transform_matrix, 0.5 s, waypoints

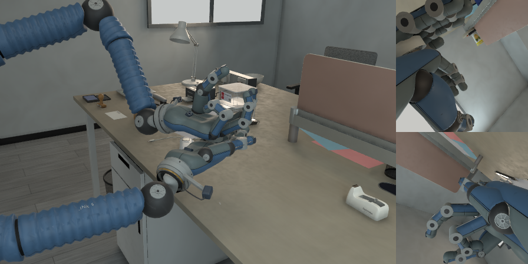R 835 332 352, 16 48 86, 26 82 -51, 44, tips 92 165 119, 46 229 154, 8 243 164, -31 231 155. L 861 330 403, 52 -20 83, -79 24 56, 64, tips 27 -30 198, 42 -120 199, 11 -120 199, -18 -64 107. Camera 968 -557 625, -21 91 -37, 97 23 2
right matrix: 0.952 0.261 0.161 0.835 -0.307 0.820 0.483 0.332 -0.006 -0.509 0.861 0.352; gripper: 0.044; thumb: 0.092 0.165 0.119; index: 0.046 0.229 0.154; middle: 0.008 0.243 0.164; ring: -0.031 0.231 0.155
left matrix: 0.314 -0.792 0.524 0.861 0.949 0.242 -0.204 0.330 0.035 0.561 0.827 0.403; gripper: 0.064; thumb: 0.027 -0.030 0.198; index: 0.042 -0.120 0.199; middle: 0.011 -0.120 0.199; ring: -0.018 -0.064 0.107

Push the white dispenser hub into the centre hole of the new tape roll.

right matrix: 0.949 0.251 0.191 0.839 -0.311 0.843 0.438 0.339 -0.052 -0.475 0.878 0.372; middle: 0.007 0.242 0.167; ring: -0.031 0.227 0.160
left matrix: 0.294 -0.823 0.486 0.857 0.956 0.254 -0.148 0.328 -0.002 0.508 0.861 0.378; gripper: 0.063; index: 0.041 -0.120 0.200; middle: 0.011 -0.120 0.200; ring: -0.018 -0.064 0.106
